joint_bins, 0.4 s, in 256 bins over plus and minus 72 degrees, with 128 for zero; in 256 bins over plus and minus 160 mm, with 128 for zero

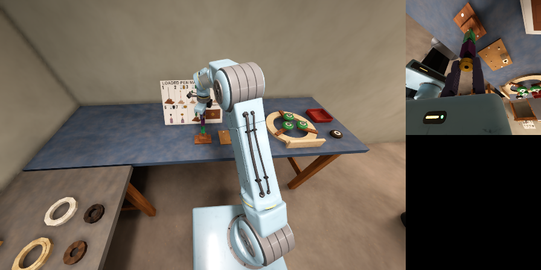R joints -18 35 -6 84 -16 74 105, 607 135 1031, -2 0 -100, 90 -43 -1, 23. Torso joints 522. Camera 18 179 1508, 67 -5 -74, -7 -100 0

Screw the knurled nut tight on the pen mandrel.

119 128 113 131 138 128 175 1 128
